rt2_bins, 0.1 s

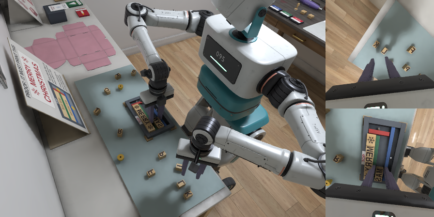R 384 -39 844, 0 0 -100, -100 -5 0, 33. L 393 257 874, 0 0 -100, 76 -65 0, 40. Base. Camera 692 503 1626, -35 -56 -75, -88 47 7

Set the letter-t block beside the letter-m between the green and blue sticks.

0 128 128 132 128 128 127 171 128 122 127 128 128 128 174 128 128 128
